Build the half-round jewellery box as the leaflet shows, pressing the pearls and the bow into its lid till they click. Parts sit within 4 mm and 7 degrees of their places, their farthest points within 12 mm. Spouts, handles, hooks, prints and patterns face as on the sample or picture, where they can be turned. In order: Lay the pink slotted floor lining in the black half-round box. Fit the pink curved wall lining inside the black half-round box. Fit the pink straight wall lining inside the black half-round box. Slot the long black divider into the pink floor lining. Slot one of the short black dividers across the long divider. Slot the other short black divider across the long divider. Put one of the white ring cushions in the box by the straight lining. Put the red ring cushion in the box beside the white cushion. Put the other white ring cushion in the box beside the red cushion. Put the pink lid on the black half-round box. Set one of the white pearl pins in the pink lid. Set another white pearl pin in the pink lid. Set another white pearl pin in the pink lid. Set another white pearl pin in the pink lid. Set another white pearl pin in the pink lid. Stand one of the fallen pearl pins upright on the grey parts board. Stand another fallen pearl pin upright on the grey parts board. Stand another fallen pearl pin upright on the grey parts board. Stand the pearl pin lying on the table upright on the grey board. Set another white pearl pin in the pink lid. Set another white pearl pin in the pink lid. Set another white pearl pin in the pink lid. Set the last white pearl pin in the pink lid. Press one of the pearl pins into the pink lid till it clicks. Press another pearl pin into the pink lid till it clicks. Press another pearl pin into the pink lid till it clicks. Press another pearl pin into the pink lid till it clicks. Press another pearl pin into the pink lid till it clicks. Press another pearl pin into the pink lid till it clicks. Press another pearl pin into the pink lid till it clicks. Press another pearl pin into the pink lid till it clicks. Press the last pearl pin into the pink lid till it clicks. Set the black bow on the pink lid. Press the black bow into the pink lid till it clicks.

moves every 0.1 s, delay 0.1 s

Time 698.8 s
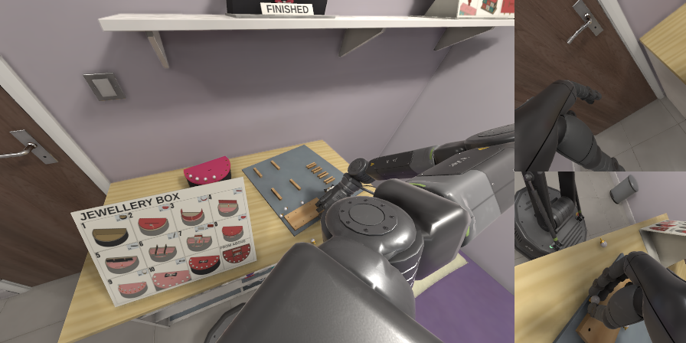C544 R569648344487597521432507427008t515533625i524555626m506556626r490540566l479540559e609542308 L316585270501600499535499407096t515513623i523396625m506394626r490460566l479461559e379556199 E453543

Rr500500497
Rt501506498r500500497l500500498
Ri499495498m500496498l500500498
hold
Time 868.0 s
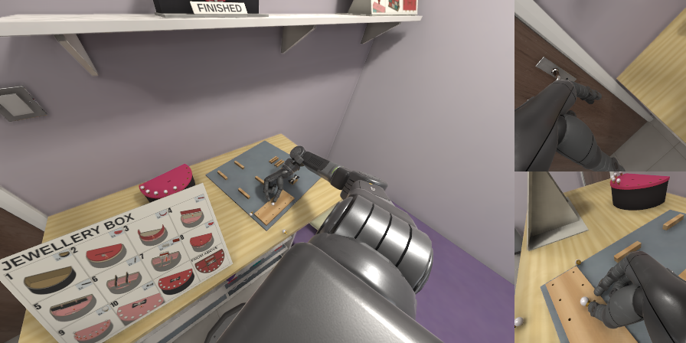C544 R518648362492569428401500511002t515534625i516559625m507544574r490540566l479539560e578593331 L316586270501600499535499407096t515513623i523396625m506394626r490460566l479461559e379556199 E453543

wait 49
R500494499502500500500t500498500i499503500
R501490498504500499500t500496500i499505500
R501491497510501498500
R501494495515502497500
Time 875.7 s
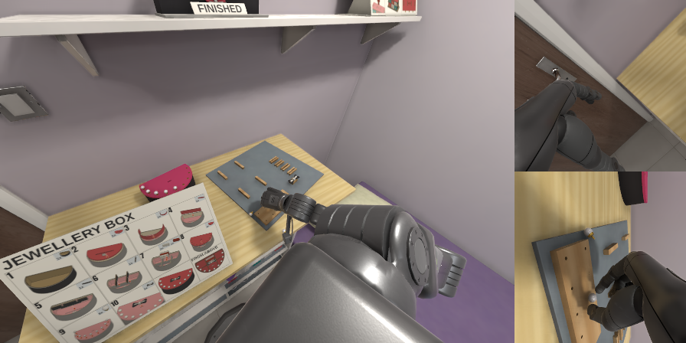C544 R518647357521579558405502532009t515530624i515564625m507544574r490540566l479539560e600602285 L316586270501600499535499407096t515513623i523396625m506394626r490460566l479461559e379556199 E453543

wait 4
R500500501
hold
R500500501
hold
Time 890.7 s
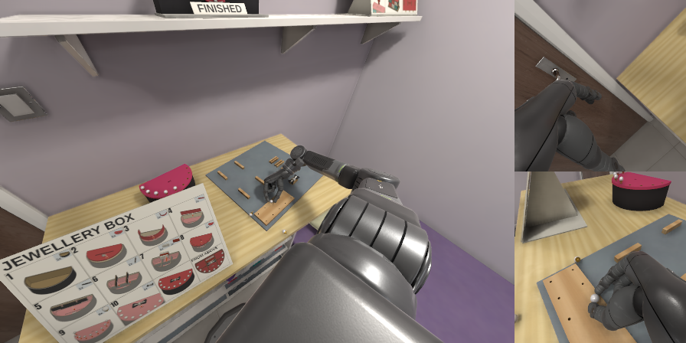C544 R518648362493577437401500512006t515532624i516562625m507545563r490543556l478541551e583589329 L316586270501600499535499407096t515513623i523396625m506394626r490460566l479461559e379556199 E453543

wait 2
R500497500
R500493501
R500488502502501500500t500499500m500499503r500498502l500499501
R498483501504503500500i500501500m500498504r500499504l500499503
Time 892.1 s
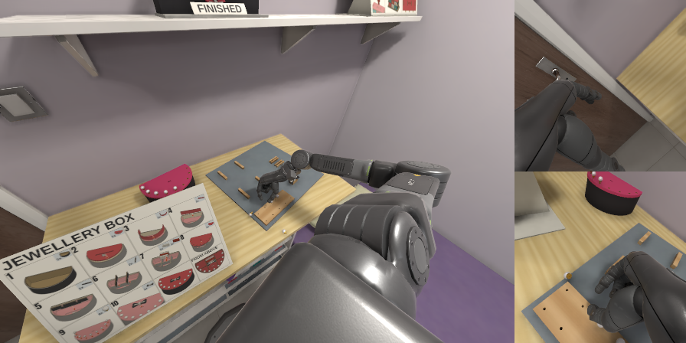C544 R510641357488595470408501539009t515530624i516563625m506543573r490541565l478539559e598574321 L316586270501600499535499407096t515513623i523396625m506394626r490460566l479461559e379556199 E453543

R486497486514513492500e503506493
R486496487514513492500r500499501
R486497488513513492500
R485497488513513491500
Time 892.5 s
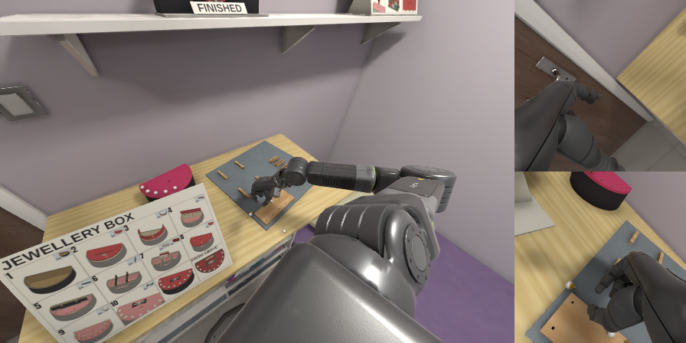C544 R504640352494599490416501555008t515530624i516563625m506543574r490540566l478539559e600575319 L316586270501600499535499407096t515513623i523396625m506394626r490460566l479461559e379556199 E453543

R485497489513514490500e481525510
R485497489513514489500e474534511
R487500490512513490500
R488507491510511490500
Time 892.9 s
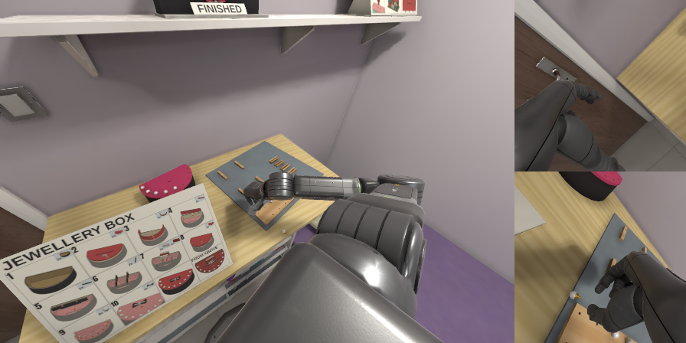C544 R499639348508599508428501570008t515530624i516563625m506543574r490540566l478539559e593586322 L316586270501600499536499407096t515513623i523396625m506394626r490460566l479461559e379556199 E453543

R491511492507508493500
R495512496
R500510498
R501506500
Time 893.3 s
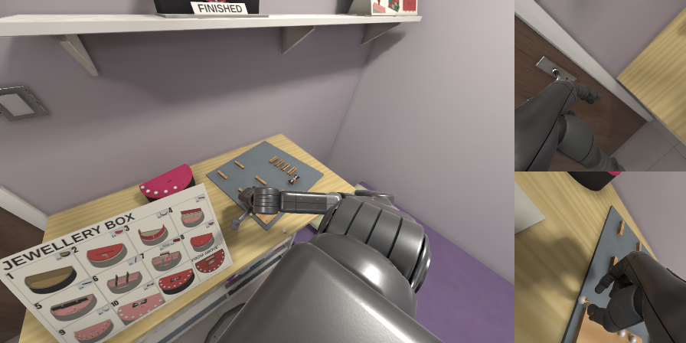C544 R496644346517597515435500576008t515530624i516563625m506543574r490540566l478539559e584600321 L316586270501600499535499407096t515513623i523396625m506394626r490460566l479461559e379556199 E453543

R501503500
hold
R501500499500500499500
hold
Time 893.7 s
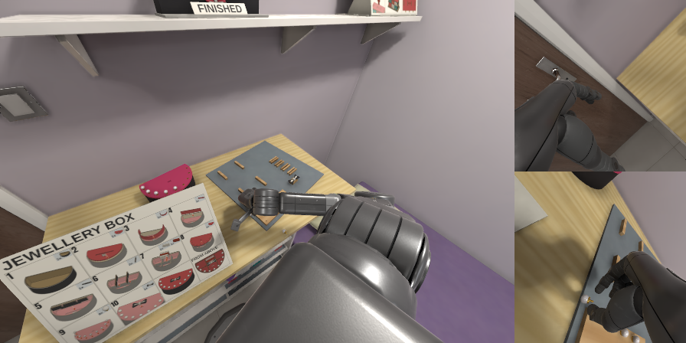C544 R496645346517597514435500576008t515530624i516563625m506543574r490540566l478539559e583601320 L316586270501600499535499407096t515513623i523396625m506394626r490460566l479461559e379556199 E453543

hold
hold
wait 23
R499503498502496499500
R497507497503493497500
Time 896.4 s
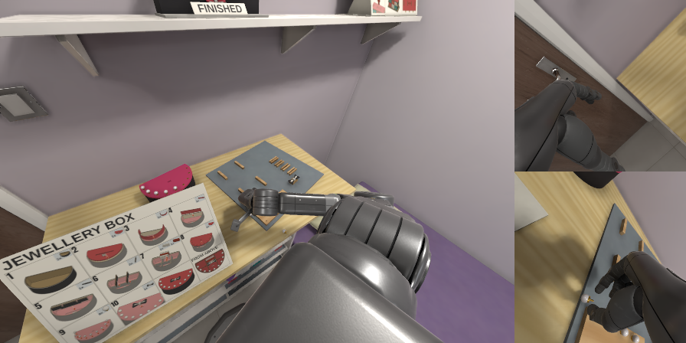C544 R496645346518597515435500576008t515530624i516563625m506543574r490540566l478539559e583601320 L316586270501600499535499407096t515513623i523396625m506394626r490460566l479461559e379556199 E453543

R498509497503494497500
R499508499
R500507499
R500506499500499500500
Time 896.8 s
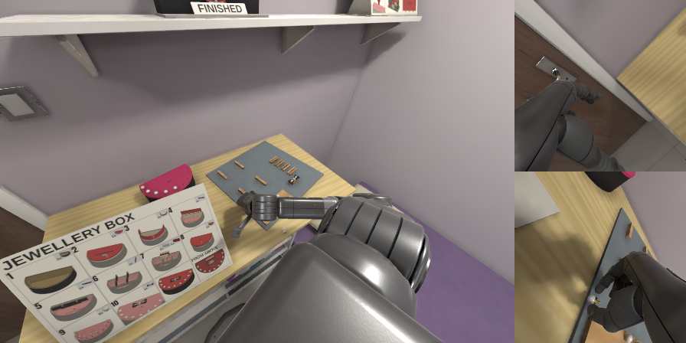C544 R495649345519596519430500571008t515530624i516563625m506543574r490540566l478539559e583602319 L316586270501600499535499407096t515513623i523396625m506394626r490460566l479461559e379556199 E453543

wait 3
R500500500
hold
hold
Ri499501500
hold
hold
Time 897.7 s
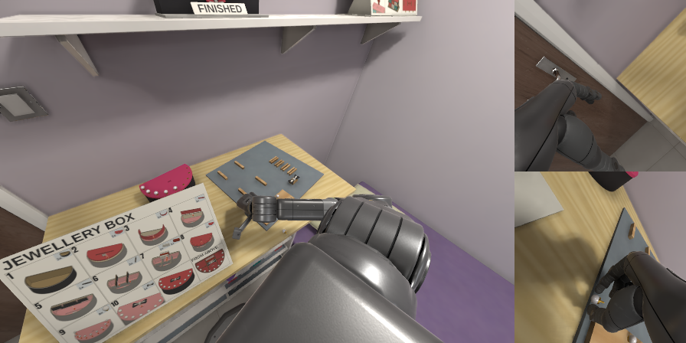C544 R495650345519596519429500571008t515530624i515563625m506543574r490540566l478539559e583602319 L316586270501600499535499407096t515513623i523396625m506394626r490460566l479461559e379556199 E453543

R501499500
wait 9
Rt500501500i500498500
Ri500499500
Rt500505499i501494499m500500499r500500499l501500499
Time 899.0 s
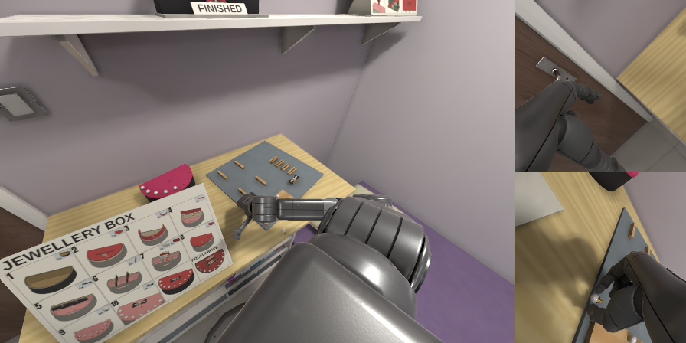C544 R495650345519596519429500571008t515530624i515563625m506543574r490540566l478539559e583602319 L316586270501600499535499407096t515513623i523396625m506394626r490460566l479461559e379556199 E453543

Rt500508498i501491497m500500497r500500497l501500497
hold
Rt500498501i500501501m500500501r500500501l500500501
Rt501502500i500498500m500500501r500500501l500500501
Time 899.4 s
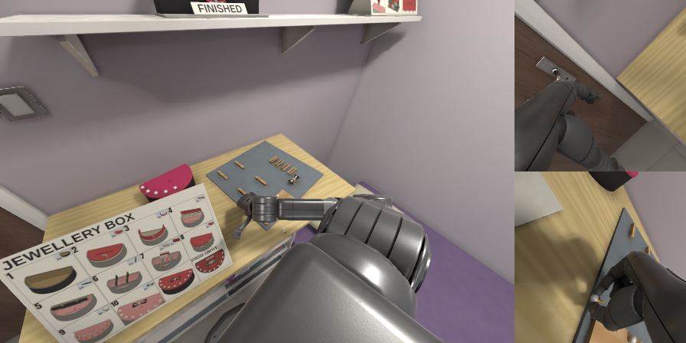C544 R495650345519596519429500571002t515533623i516558624m506543572r490540563l479539557e583602319 L316586270501600499535499407096t515513623i523396625m506394626r490460566l479461559e379556199 E453543

Rt501506499i501495499m500500497r500501498l500501498
Ri501494498m500500497r500500497
Rt500507498i501493498m500500497r500500497
Rm500500497r500500497l501501498
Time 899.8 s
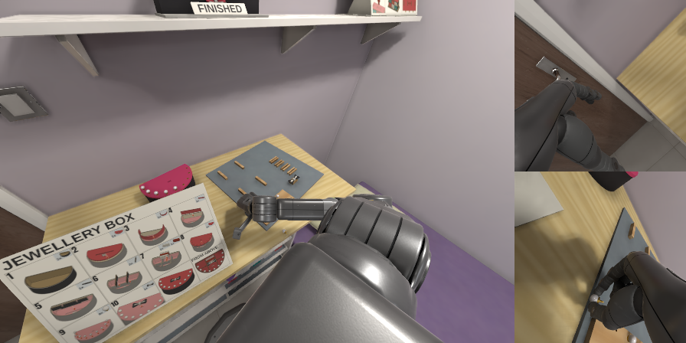C544 R495650345519596519429500571002t515534624i516558625m506543570r490540562l479540556e583602319 L316586270501600499535499407096t515513623i523396625m506394626r490460566l479461559e379556199 E453543

Rl501501498
Rt501507498m500500497r500500497l500501498
Rm500500497r500501497l500500498
hold
Rm500500497l500501498
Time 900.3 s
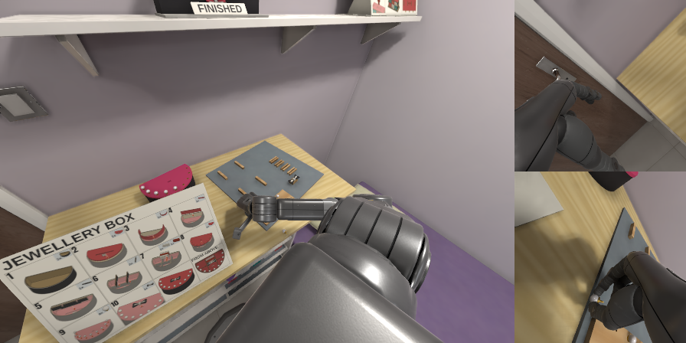C544 R495650345519596519429500571002t515534624i516558625m507544566r490540558l479541553e583602319 L316586270501600499535499407096t515513623i523396625m506394626r490460566l479461559e379556199 E453543

Rm500501498r499501499
hold
R500496500
R500491500m500501499r500501499
R500488500
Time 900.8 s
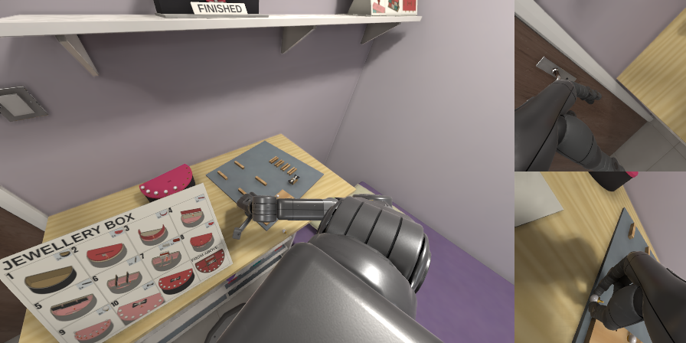C544 R495650345519596519429500571002t515534624i516558625m507545563r490542557l478542551e583602319 L316586270501600499535499407096t515513623i523396625m506394626r490460566l479461559e379556199 E453543

R501487500
R501490499
hold
hold
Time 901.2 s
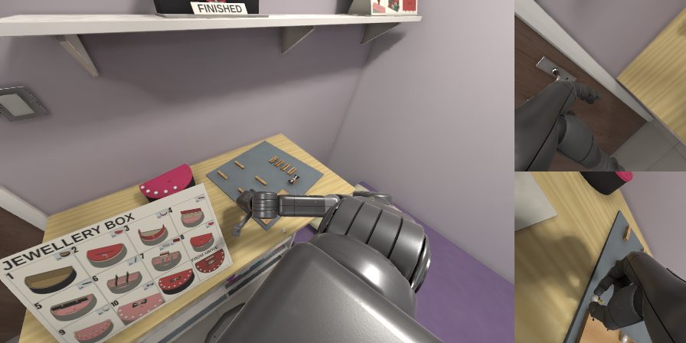C544 R495645345519596519429500571003t515534624i516558625m507545563r490542556l478542551e583601321 L316586270501600499535499407096t515513623i523396625m506394626r490460566l479461559e379556199 E453543

hold
hold
hold
R500500501
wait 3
